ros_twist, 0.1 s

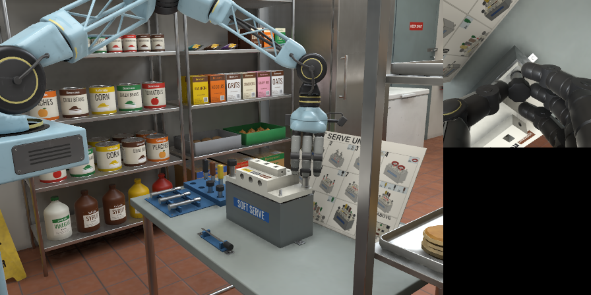R 722 -314 203, -6 0 -100, -86 -51 5, 25, tips 0 -22 175, 30 14 175, 0 26 179, -30 13 175. Base. Camera -203 -892 527, 69 68 -23, 70 -72 -3

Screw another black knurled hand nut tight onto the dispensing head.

twist: {linear: {x: -0.001, y: -0.003, z: 0.005}, angular: {x: -0.01, y: 0.01, z: -1.74}}
gripper: {position: 0.010}
thumb: {thumb_x: 0.000, thumb_y: 0.000, thumb_z: 0.000}
index: {index_x: 0.000, index_y: 0.000, index_z: 0.000}
middle: {middle_x: 0.000, middle_y: 0.000, middle_z: 0.000}
ring: {ring_x: 0.000, ring_y: 0.000, ring_z: 0.000}
cmd_vel: {linear: {x: 0.000, y: 0.000}, angular: {z: 0.00}}
